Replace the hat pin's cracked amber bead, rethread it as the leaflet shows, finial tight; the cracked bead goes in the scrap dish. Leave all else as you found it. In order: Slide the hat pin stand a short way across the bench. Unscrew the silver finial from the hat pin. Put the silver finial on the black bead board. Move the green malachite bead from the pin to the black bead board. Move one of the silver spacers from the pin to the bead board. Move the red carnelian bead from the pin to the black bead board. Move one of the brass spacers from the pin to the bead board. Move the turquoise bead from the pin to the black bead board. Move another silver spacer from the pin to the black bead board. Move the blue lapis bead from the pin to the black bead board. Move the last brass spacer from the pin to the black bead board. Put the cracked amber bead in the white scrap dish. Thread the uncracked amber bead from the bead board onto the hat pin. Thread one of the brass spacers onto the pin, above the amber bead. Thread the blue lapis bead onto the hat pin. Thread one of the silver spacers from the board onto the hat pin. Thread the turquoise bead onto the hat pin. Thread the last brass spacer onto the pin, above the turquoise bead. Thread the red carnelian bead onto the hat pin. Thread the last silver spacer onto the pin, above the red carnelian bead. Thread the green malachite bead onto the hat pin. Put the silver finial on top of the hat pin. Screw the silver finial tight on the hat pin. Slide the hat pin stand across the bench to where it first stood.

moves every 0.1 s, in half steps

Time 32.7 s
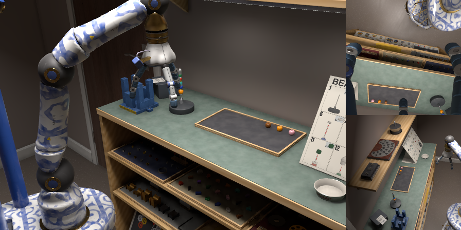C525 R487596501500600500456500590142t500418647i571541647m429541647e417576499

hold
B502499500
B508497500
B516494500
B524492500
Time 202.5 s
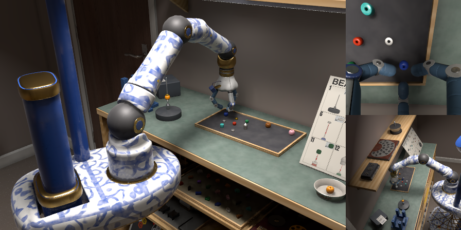C525 R547662613500600500473500596028t500479633i519511633m481511632e500566555

hold
hold
hold
hold
R498516500
R496532500
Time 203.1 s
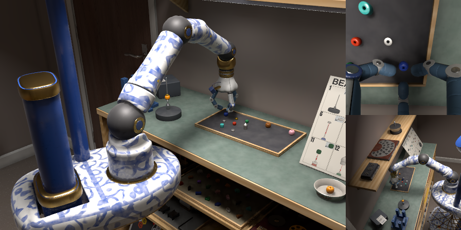C525 R546663613500600500473500596028t500479633i519511633m481511632e500566556

R498534500
R500530500
R500518500
hold
hold
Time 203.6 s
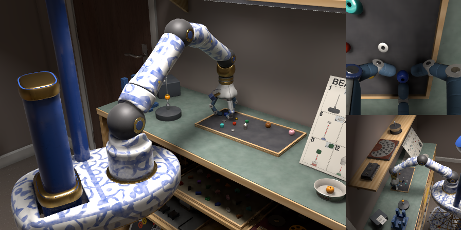C525 R546670614500600500473500596027t500479633i519511633m481511632e502569557

hold
Rt500503500i498498500m502499500
Rt500505500i496497500m504498500
Rt500505500i496497500
Rt500504500i496498500m504497500
Rt500504500i496498500m504497500
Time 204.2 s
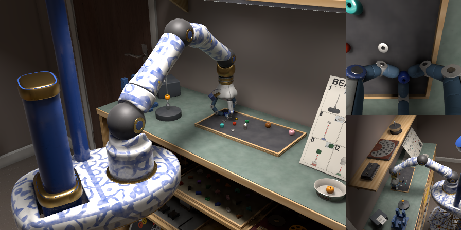C525 R546670614500600500473500596017t500484633i514508633m485509633e502569557

Rt500504500i496498500m504497500
Rt500499499i499500499m501500499
Rt500502497i495497496m505498496
Rt500505495i492495493m508495493
Rt500508496i490494493m510494493
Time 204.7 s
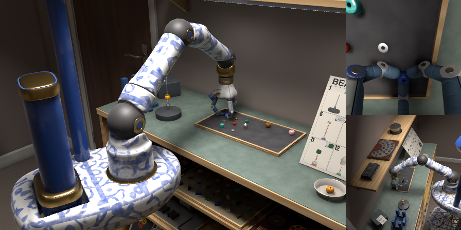C525 R546670614500600500473500596013t500486631i513507631m487507631e502569557

hold
hold
R500482500t500506496
R498460500t500503498i494497497m506496497
R492436499
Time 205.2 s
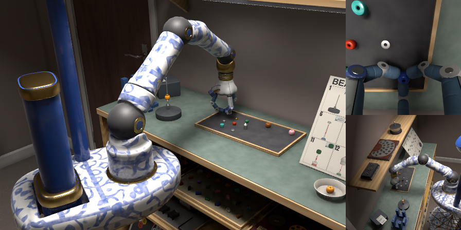C525 R546664614500600500473500596013t500486632i513507632m487507632e501567556

R482420503
R459420509t500504497i493497496m507496495
R439430512t500505497i492496495m508496495
R427438513t500506496i491496494m509495494
R421442514i490495494m510495493
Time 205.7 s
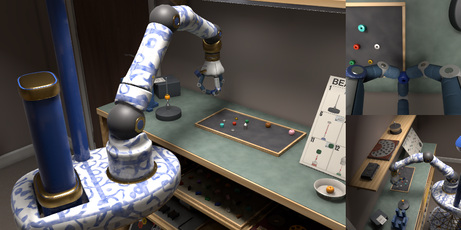C525 R531644616501600500473500596013t500486632i512507632m487507632e491556551

R419446514
R419446514
R421446516
R421446516
R417448516
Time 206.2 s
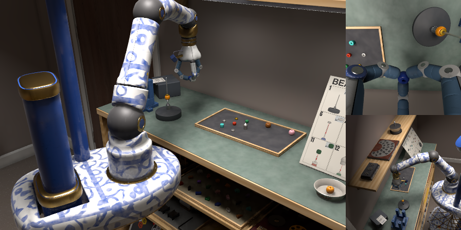C525 R508629621501600500473500596013t500486631i512507632m487507632e479549547

R415454516
R415470516
R417486514
R435498511t500504498i494498496m506496496
R455502509
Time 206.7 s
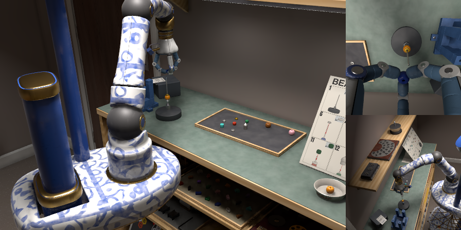C525 R487623624501600500473500596013t500486632i512507632m487507632e471546545

R478502504
Ri494497496
hold
hold
R502502498
